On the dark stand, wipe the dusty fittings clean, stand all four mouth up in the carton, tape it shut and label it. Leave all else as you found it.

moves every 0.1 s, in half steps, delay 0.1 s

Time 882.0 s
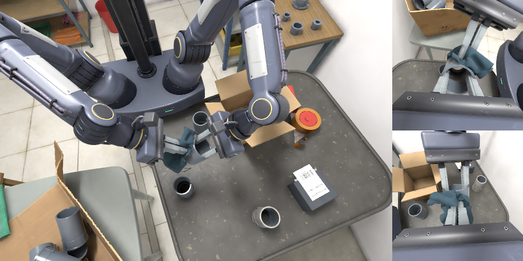C566 R486634294572569497509487401003e386561337 L494638294432572485464485592038e525564375

R500504506492510497500 L493494501580418520500
R500504506493508498500 L493494501577420520500
R501504507492508500500 L494494503574422520500
R493512504 L494494503553444514500
R483522502497502500500 L494494503525474507500
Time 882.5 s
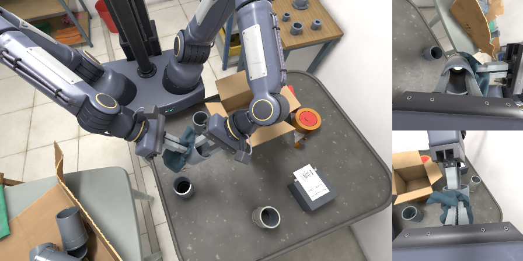C566 R486634295573568487501480402003e385560341 L494638294432571485427435521035e522563373

R475530496
R473532494 L493494501497502503500
R482524495501498501500 L494492503473528497500
R492512497505496503500 L494492503444558491500
R499504496507494502500 L496492504426578486500
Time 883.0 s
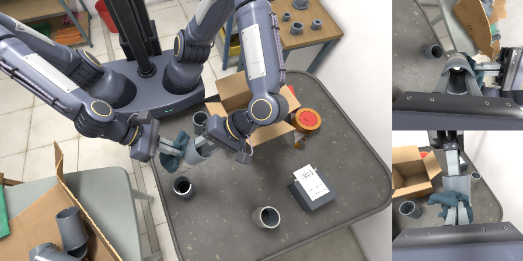C566 R481639294573568488503480402003e382561340 L494638294432572484427438529035e522563374

R500502497507492502500 L494494505420584486500
R500502497507492502500 L493494504420586486500
R500502497508492503500 L493496504420586486500
R502502496508492503500 L494496503420586486500
R502502496507492502500 L494496505419588484500
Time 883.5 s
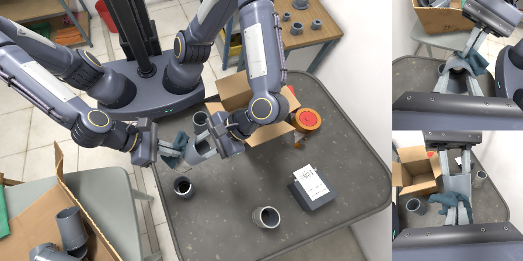C566 R481639293572570499510488401003e383562337 L494638294432572484471494596038e525564375

R500502497507492502500 L494494503419584484500
R500500497508492500500 L493494504419586484500e520508504
R500502497508492500500 L493494504419586484500
R502502496507492502500 L494494503420586486500
R500502497508492503500 L494494503420586486500
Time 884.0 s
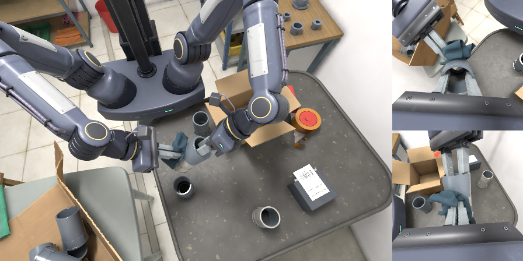C566 R481639292571570509518495402003e385563332 L494638294432572484544557570035e528565376

R501502499508492503500 L494494503420584486500
R501502499507492502500 L494496503419584484500
R501502499507492502500 L493496504419584484500
R501502499508492500500 L493494504420586486500
R501504499510492502500 L493494504420586486500
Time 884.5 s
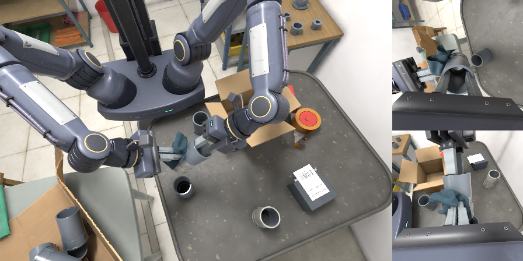C566 R481639292568571519525502403003e387565328 L494638294432572484573564476035e531567377

R501504499508492503500 L493494501419586484500
R501504499507492502500 L493494504419586484500
R501502499507492502500 L493494504420586486500
R501504499508492500500 L494494503417586486500
R501502499508492503500 L493494501417586486500
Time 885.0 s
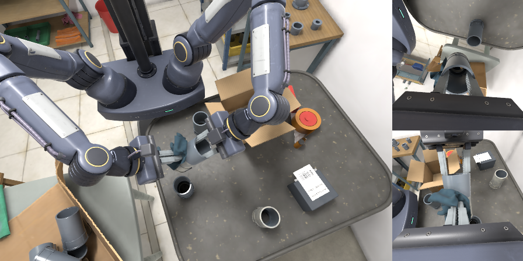C566 R481639291565570529532510406003e390568324 L494638294432572485531509405038e535569377

R501502499508492503500 L493494501420584486500
R503502500508492503500 L493494501417586486500
R503504500508492500500 L494494503417586486500
R501504501508490500500 L494494503417586486500e532526503
R500504500508490500500 L493494501420584486500
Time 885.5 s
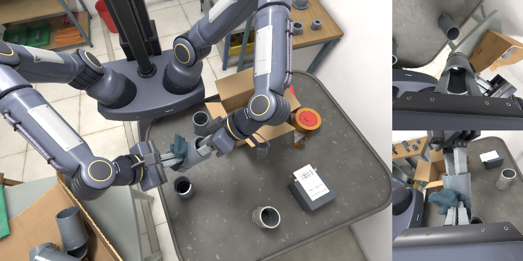C566 R482639290562568539538517409003e393571320 L494638295432572485458445427035e540572378

L494494500444558491500
R501502501
R501502504501500501500 L493494501491506502500
hold
hold
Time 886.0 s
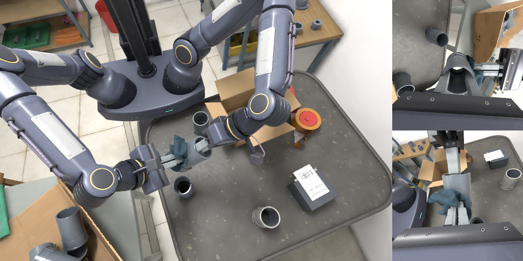C566 R482640290560568543541521411003e395574317 L494638295432572485435432465035e544576379

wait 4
R500500503502500496500
R490496498510506475500
R479496492521510454500
R465504488527514443500
R462516488527514441500
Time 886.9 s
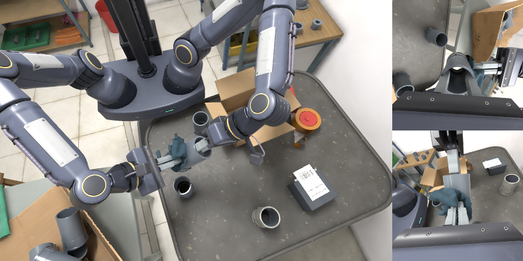C566 R480639289571555545541520411003e389576314 L494638294432571484436431465035e544576379

R461532492526514442500
R461542495526512445500
R482530500516508464500
R501514507 L500496503505496503500
R509500510497502497500 L500496503532468509500
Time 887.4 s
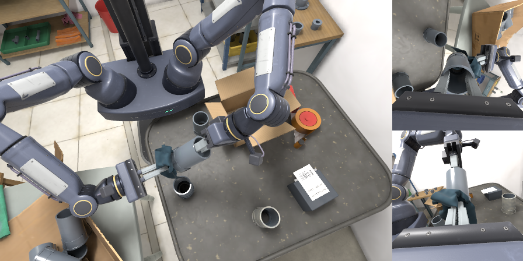C566 R472647286590507543541520411003e373593302 L493638294432571484436431465035e544576379

R505500509494506500500 L499498501560438516500
R500500508492508500500 L494498500575420518500
R500498508492506500500 L496496498578416518500
R500498508492506500500 L497496500581414519500
R501498510492506500500 L499496499580414520500
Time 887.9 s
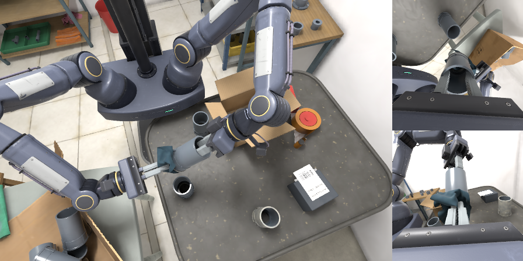C566 R473647287592507537536515408003e372592303 L494638295431571486474457413035e540572378

R500498508492508500500 L497496500578416518500
R500498508492508500500 L496496501580414520500
R500498508493508498500 L496498498580414520500
R500498508492506497500 L496498498578414518500
R501498507490508498500 L497498500578416518500
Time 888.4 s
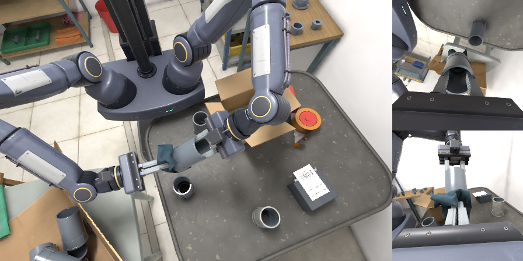C566 R473647289595508530529508405003e369590305 L494638295431571486545526415038e535569377

R501498507492508500500 L497496500578416518500
R501498510492508500500 L497498500580414520500
R500500508493508498500 L496498498580414520500
R500498508492506497500 L496496498577416520500
R502498509490506498500 L497496500577416520500
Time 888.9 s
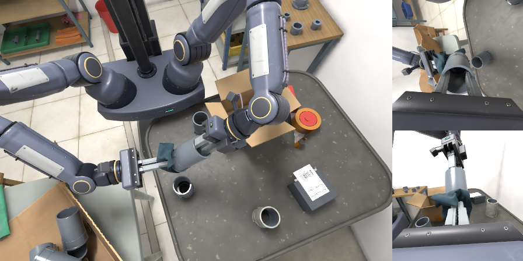C566 R472647289597509522522501402003e366589307 L494638295432571486572569501035e531567376

R502498509490508498500 L497496500580414520500
R501500507492508500500 L496498501580416520500
R501500507492508500500 L494496500578416521500
R501500510492508500500 L496496498578414521500
R502498509492508497500 L497496500580414520500
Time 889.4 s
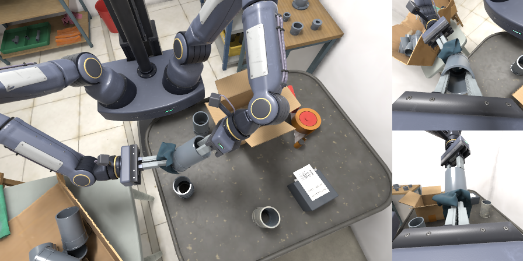C566 R472647290599509514515493401003e364588309 L494638295432572486529544585035e528565375

R502500509492506497500 L496496498577416520500
R502500509492506500500 L497496497578414521500
R501500510492508500500 L496496498578414521500
R501498510490508498500 L496496498580412520500
R501500507490508498500 L496496501580412520500
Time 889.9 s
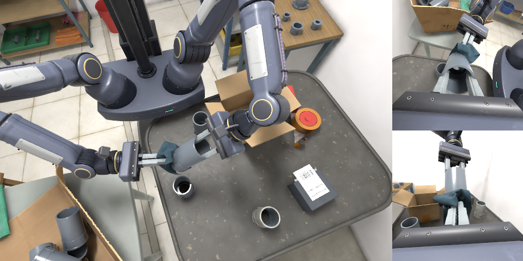C566 R472647291599508507508486401003e361589310 L494638294432572486458477588038e525564374

R502498509493506498500 L497496500577414520500
R501500507493508498500 L496496501574420520500
R503500506 L496496501549446515500
hold
hold
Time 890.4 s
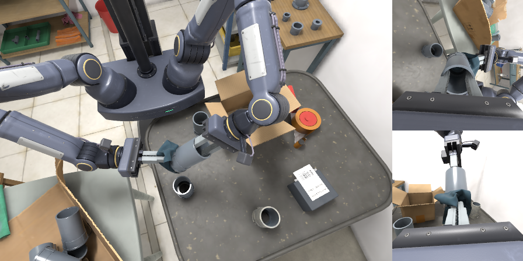C566 R472647292600506499500480402003e359589310 L494638294432572485427434515035e522563374

L496496501500500503500
hold
L494498503
hold
hold
hold
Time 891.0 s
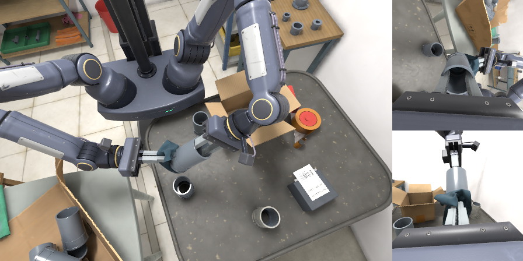C566 R472647292600506499501480402003e359590310 L494638294432572484427433513035e522563374

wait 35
R464494502
R426492502 L500498506497504500500
R402492502 L524502524482522489500
R401492500499500501500 L551508545467540476500
R402488496499500514500 L569514556461552471500
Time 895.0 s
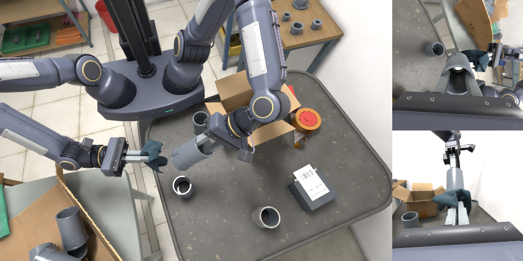C566 R457646292600506499500479402003e354585317 L497639297434574486425438525035e522563375

R400482490500498530500 L570514558461558468500
R399476486501498540500 L570514558463560468500
R399476486499500541500 L570512558463562468500
R399478486501500540500 L569514556468562470500
R397476484501500540500 L569514556470564470500
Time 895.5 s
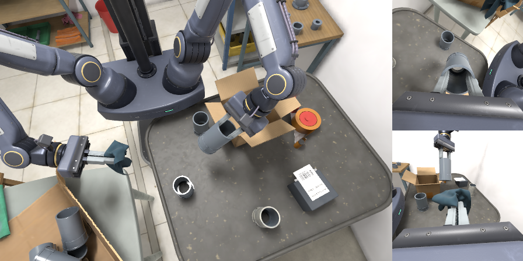C566 R432641290595533499506480402003e354569340 L515643311450586488440476577038e522561385

R396476483499500541500 L569514556473566470500
R396476486499500541500 L569516556476568470500
R396476486501500540500 L569518556480568472500
R393474486502500541500 L570522558483570472500
R396474486501500540500 L569522556484570474500
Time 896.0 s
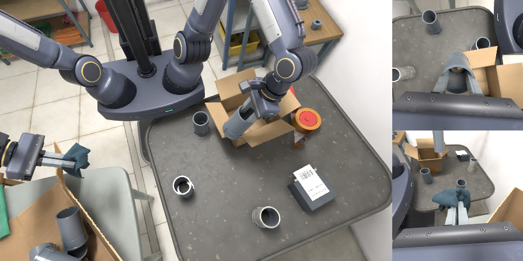C566 R406635286578563500513484402003e359562354 L533647325469595493492504600038e520560393

R399476486499500538500 L571522555487570474500
R437484492500500527500 L568522555490570474500
R473492497 L569524556493572474500
L568526555496574477500
L560530549498570477500
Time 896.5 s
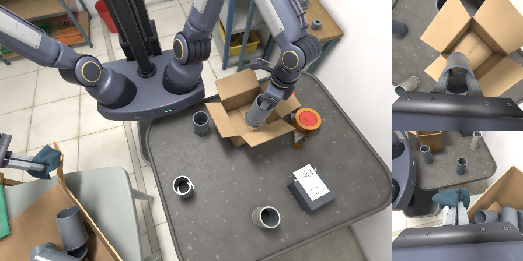C566 R390632283562579500516487402003e360561357 L551654339489599498555508583039e519559398

L551550542500556482500
L539570535502540487500
L523592520502520493500
L508604509
L500612506
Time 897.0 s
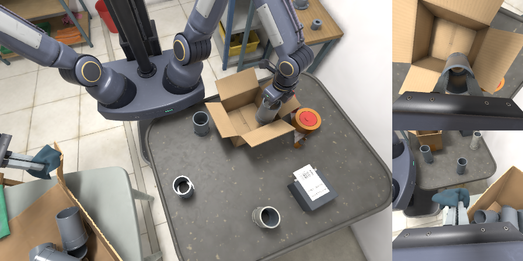C566 R390631283562579500516487402003e360561357 L562672347500600500582500557039e522560393

L499602501
L499574501
L499542501500500500500
L499522501
L499520501500500500490
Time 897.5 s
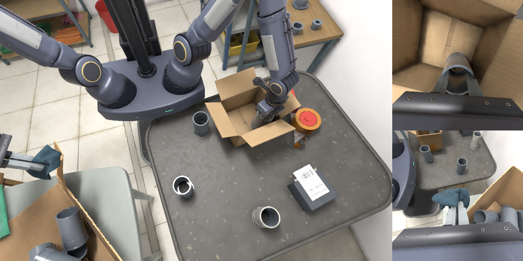C566 R390631283562579500516487402003e360561357 L562692347500600500582500557039e532567379

L499512501500500500490
L499504501500500500490
L499500501500500500490
L500500503500500500487
hold
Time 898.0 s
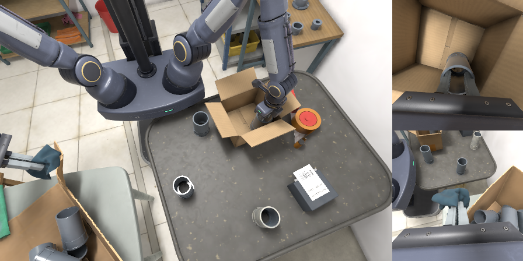C566 R390631283562579500516487402003e360561357 L561694347500600500582500557029e534568377

hold
hold
hold
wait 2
L499452499
L498408491500500500497
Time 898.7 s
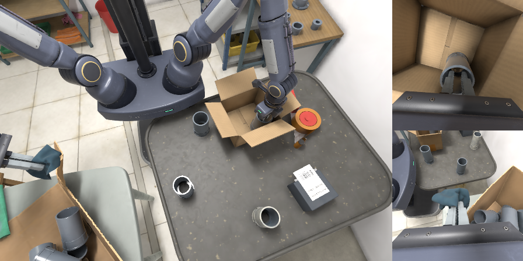C566 R390632283562579500516487402003e360561357 L561694348500600500582500557016e534569377

L496392469500502500500
L495406443500506500500
L495426416500508500500
L494442403500508500500
L492460392501508501500
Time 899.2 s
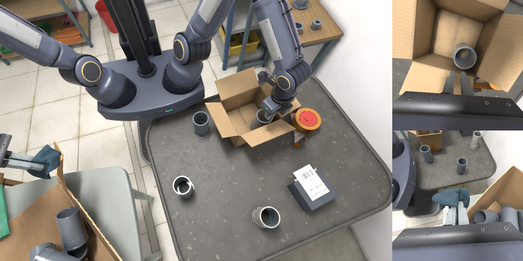C566 R390632283562579500516487402003e360561357 L561672337501600500584500555013e526563385

L490476390500510500500
L489490386499510501500e522528429
L492498389499510501500
L492506386500510500500
L491512388499510499500
